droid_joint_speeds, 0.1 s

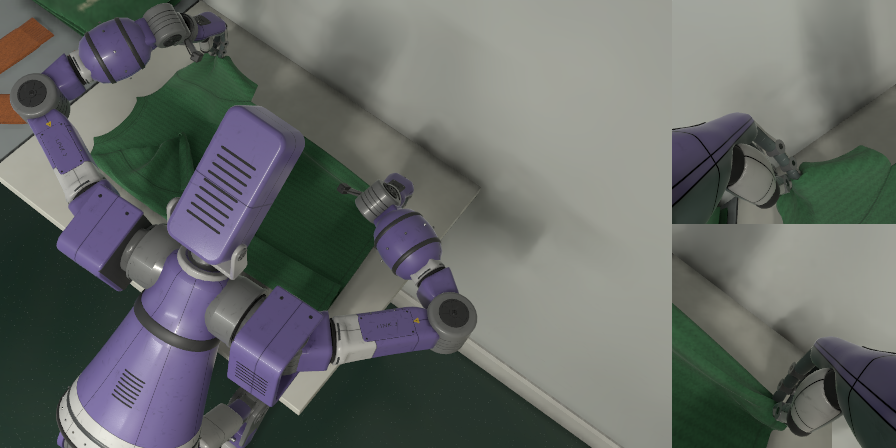R joints 120 51 -88 116 -132 74 -109, 572 -155 868, 9 0 -100, 100 0 9, 0, tips 17 44 122, 22 58 126, 4 58 125, -12 52 122. L joints 140 72 -90 99 79 -63 25, 593 348 1002, 14 -1 -99, -99 9 -14, 0, tips 15 -49 121, 28 -51 125, 3 -54 125, -12 -49 122. Torso joints 305. Base. Camera -432 -456 2507, 47 19 -86, 55 -83 11

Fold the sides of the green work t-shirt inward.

[-0.02, 0.07, -0.02, 0.26, -0.18, 0.11, 0.15, 1.00, 0.000, 0.000, 0.000, 0.000, 0.000, 0.000, 0.000, 0.000, 0.000, 0.000, 0.000, 0.000, 0.01, 0.52, 0.16, 0.60, 0.11, -0.06, 0.02, 1.00, 0.000, 0.000, 0.000, 0.000, 0.000, 0.000, 0.000, 0.000, 0.000, 0.000, 0.000, 0.000, 0.000, 0.000, 0.000, 0.00]
